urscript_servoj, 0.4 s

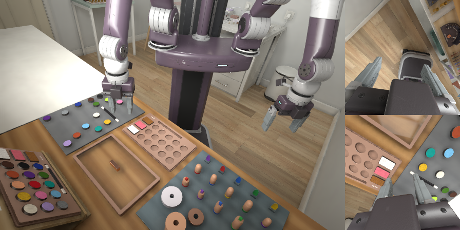R joints 24 22 26 110 1 22 -23, 368 -325 823, 0 1 -100, -3 -100 -1, 49. L joints 8 27 24 102 0 27 -8, 430 237 825, 0 0 -100, 0 -100 0, 94. Torso joints 635. Base. Camera 901 -189 1265, -76 7 -65, 2 100 8
servoj([0.4200, 0.3910, 0.4521, 1.9140, 0.0115, 0.3878, -0.4037]) # right
rq_move(123) # right
servoj([0.1315, 0.4680, 0.4174, 1.7787, 0.0011, 0.4782, -0.1326]) # left
rq_move(0) # left
set_torso([0.635])
set_base([0.000, 0.000, 0.0000])

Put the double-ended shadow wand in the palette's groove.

servoj([0.5214, 0.3698, 0.4601, 1.9354, 0.0143, 0.3833, -0.8074]) # right
servoj([0.1311, 0.4680, 0.4174, 1.7787, 0.0003, 0.4780, -0.1315]) # left
set_base([0.000, 0.000, -0.0001])
